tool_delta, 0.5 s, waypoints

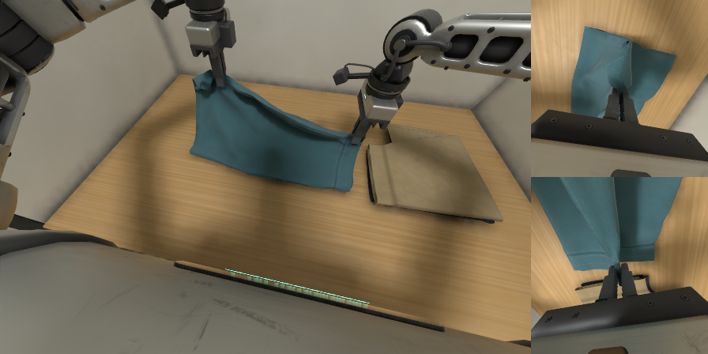R 231 326 332, -1 100 -3, 21 3 98, 9. L -108 238 437, 0 100 1, 21 -1 98, 4. Base. Head 12 57. Camera 412, 0 84 54, 100 0 0

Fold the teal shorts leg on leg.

R498516519507500500497 L501551540501500500496 B500500500
